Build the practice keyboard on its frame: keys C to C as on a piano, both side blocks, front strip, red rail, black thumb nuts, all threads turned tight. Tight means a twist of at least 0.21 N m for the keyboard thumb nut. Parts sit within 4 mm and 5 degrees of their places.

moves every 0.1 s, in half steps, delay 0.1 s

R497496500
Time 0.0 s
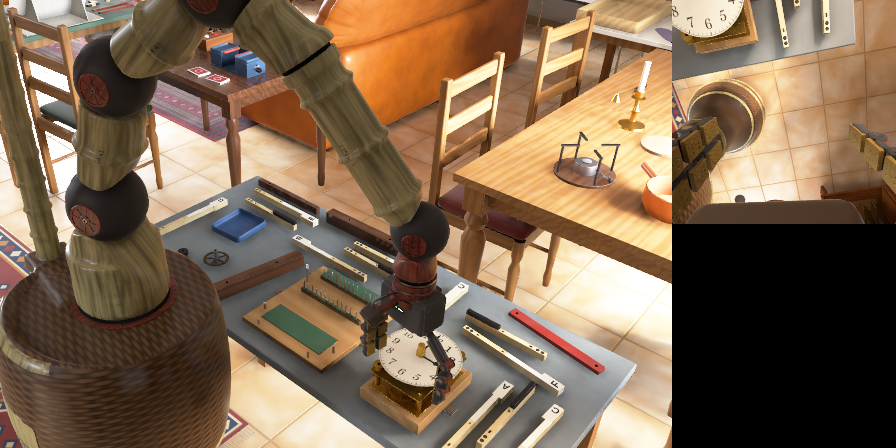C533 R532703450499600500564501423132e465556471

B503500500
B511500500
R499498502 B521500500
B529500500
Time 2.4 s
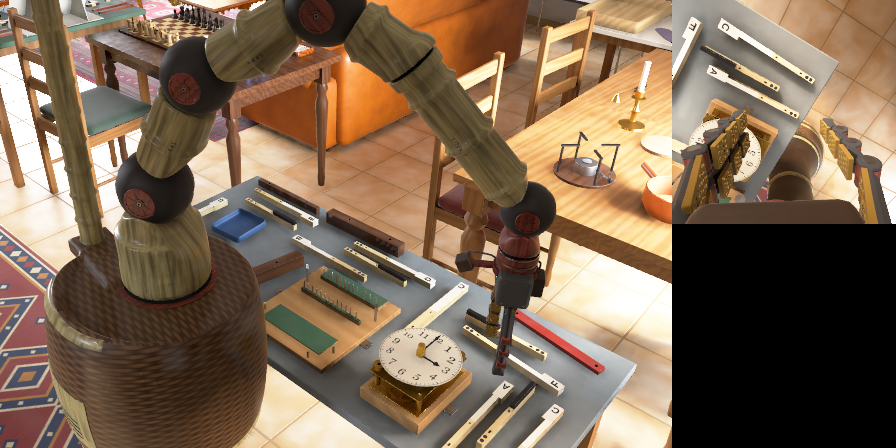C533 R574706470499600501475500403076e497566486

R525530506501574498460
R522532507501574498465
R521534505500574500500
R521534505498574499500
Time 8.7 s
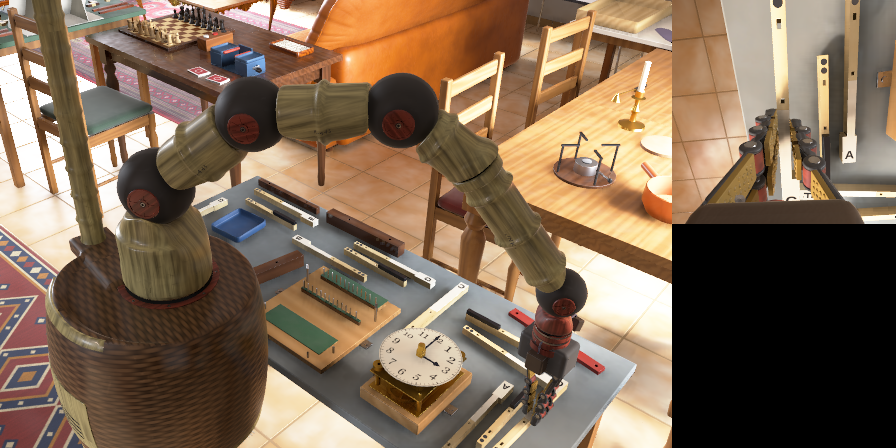C533 R598747477501600500430500571012e523602487

R442418552500496503500
R426446567500480503500
R417470575499462502500
R414486576500448503500
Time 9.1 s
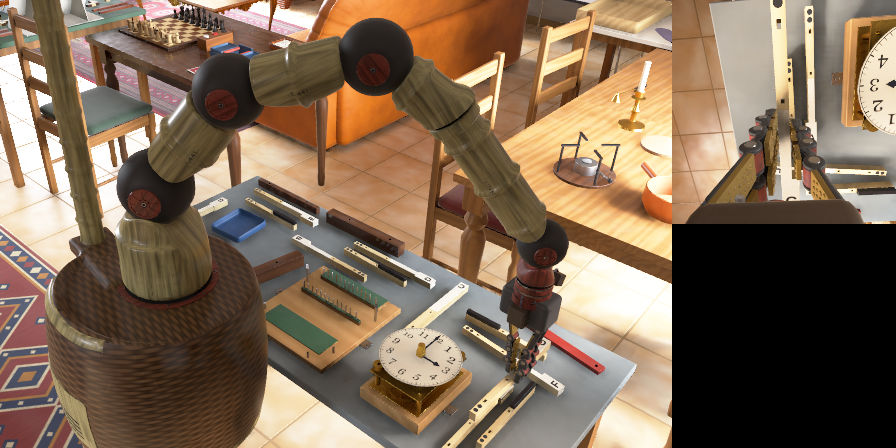C533 R587730486501600500426500567012e513584493

R419488572502442501500
R423490567502440501500
R426490562502440501500
R432490559500440503500
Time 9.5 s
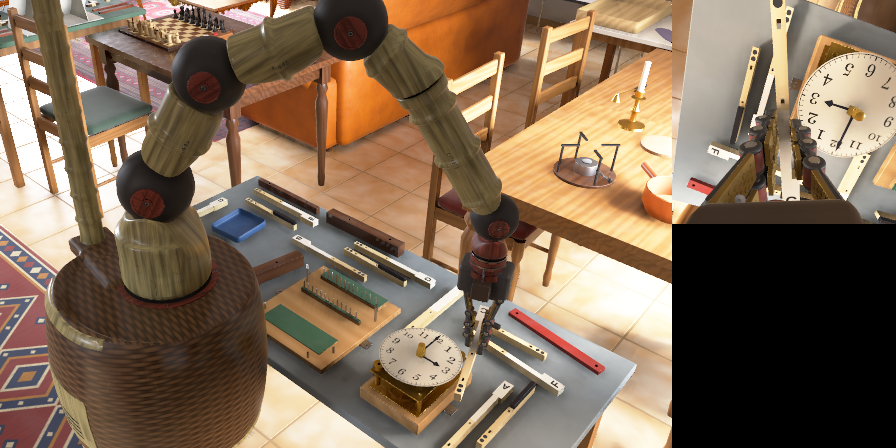C533 R570728502501600500405501532012e505575501

R437492555499440502500
R440496555499440502500
R438496554502440501500
R442496552502440501500
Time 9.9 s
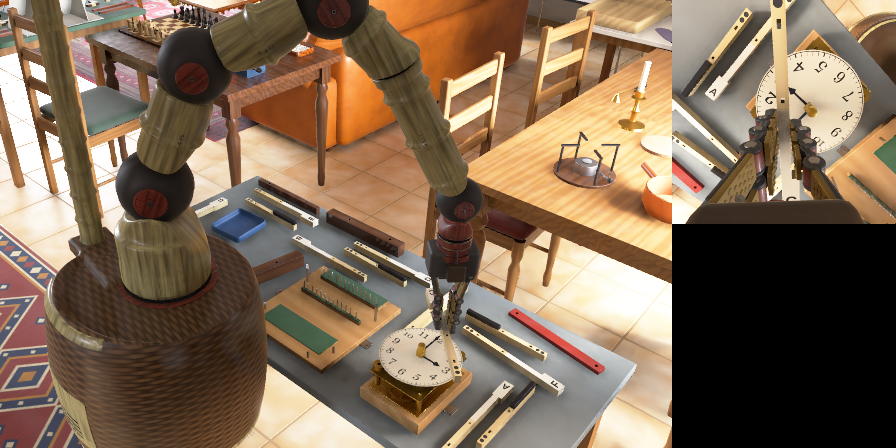C533 R557727514500600499401500489012e498570508

R441498549502442501500
R443500550500442500500
R443500550500440500500
R444502548500440500500
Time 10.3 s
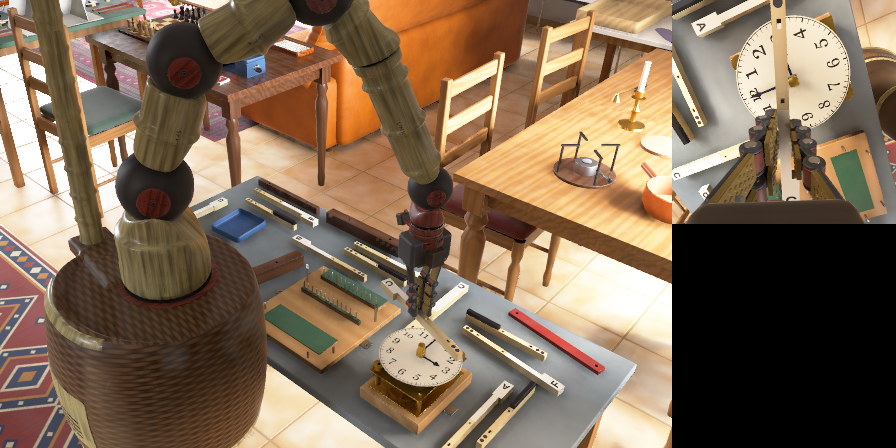C533 R545727524500600500415500448012e493567514

R443504547500440503500
R444504548502440501500
R444504548500440500500
R444506548500442500500
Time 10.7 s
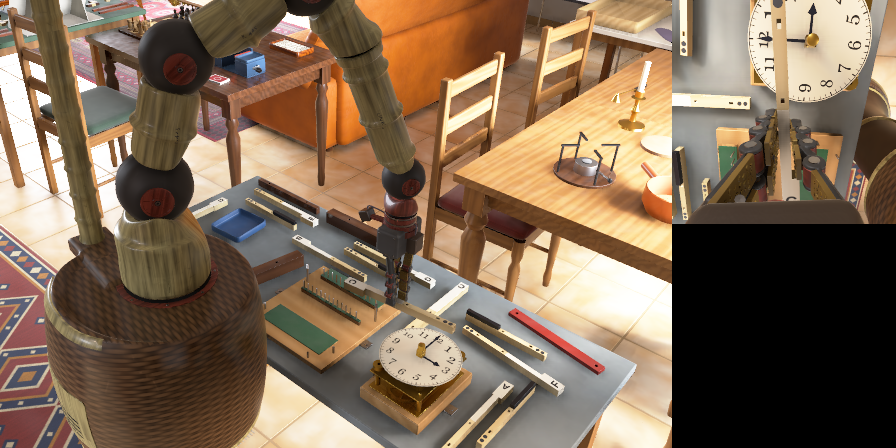C533 R533729534500600500446500416012e488566520

R443508547500442500500
R443510550502440501500
R442510552502440501500
R442512552502440501500
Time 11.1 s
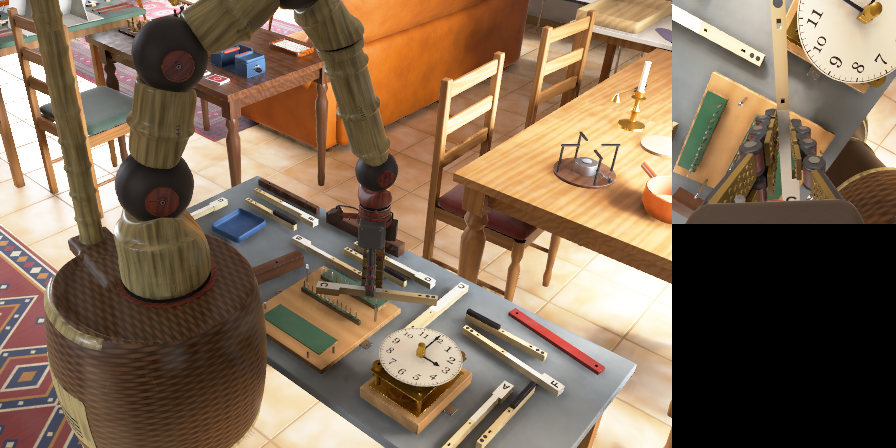C533 R522731545500600499486499401012e483566527

R439514552502440501500
R434516556502440501500
R432518559502442501500
R428520564502442501500
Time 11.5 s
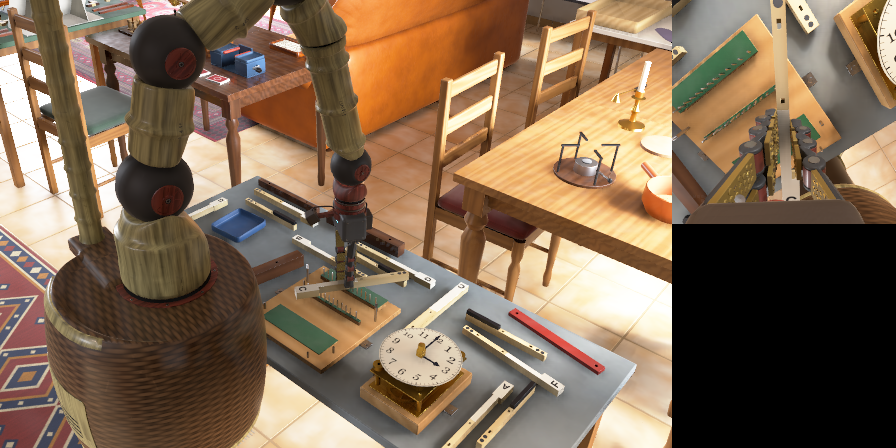C533 R509734556500600499530499405012e479567536

R424522568503442500500
R419524572503448500500
R418528571502456501500
R424536566502474501500
